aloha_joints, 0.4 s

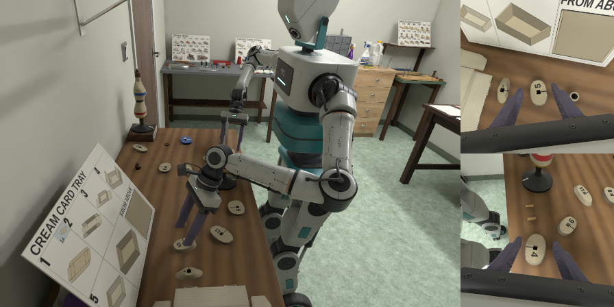R joints 83 77 -126 134 -116 29 -11, 299 -171 40, 17 53 -83, 95 -31 -1, 72. L joints 25 59 -33 107 -135 80 52, 498 397 57, 37 13 -92, 34 -94 0, 66. Torso joints 402. Base. Camera 472 1015 667, -13 -87 -48, -99 11 7
[0.438, 1.037, -0.570, 1.866, -2.362, 1.388, 0.902, 0.51, 1.456, 1.341, -2.197, 2.337, -2.019, 0.498, -0.199, 0.56, 0.402, 0.000, 0.000, 0.000]

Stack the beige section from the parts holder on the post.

[0.438, 1.037, -0.570, 1.866, -2.362, 1.388, 0.902, 0.51, 1.394, 1.301, -2.197, 2.289, -2.087, 0.450, -0.159, 0.56, 0.402, 0.000, 0.000, 0.000]
